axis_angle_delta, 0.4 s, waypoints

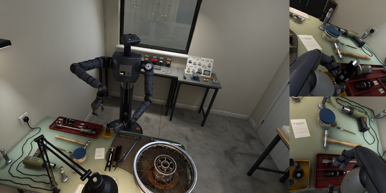R 536 -160 240, -21 16 -97, 75 -60 -26, 44, tips 15 18 124, 24 77 126, 6 77 125, -10 40 66, -21 39 59. L 547 -80 77, -21 -90 -37, -97 23 0, 18, tips 15 -31 124, 23 -64 125, 5 -63 125, -10 -43 56, -22 -42 51. Base. Camera 1627 181 1157, -84 3 -54, -4 99 11

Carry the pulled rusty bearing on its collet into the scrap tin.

right position: 0.7 5.7 -2.6; rotation: 0.00 -0.01 -1.00 25.5; gripper: 3.4; thumb: 0.0 0.3 0.0; index: 0.0 -0.4 0.0; middle: 0.0 -0.3 0.0; ring: -0.1 0.1 0.0; little: 0.1 -0.1 0.1
left position: 0.0 0.0 -0.9; rotation: 0.85 -0.31 0.42 0.1; gripper: 0.3; thumb: 0.5 -3.6 -1.7; index: -0.3 2.1 -0.9; middle: 0.0 1.8 -0.9; ring: 0.0 0.0 0.0; little: 0.0 0.0 0.0
base: 0.0 0.0 0.0
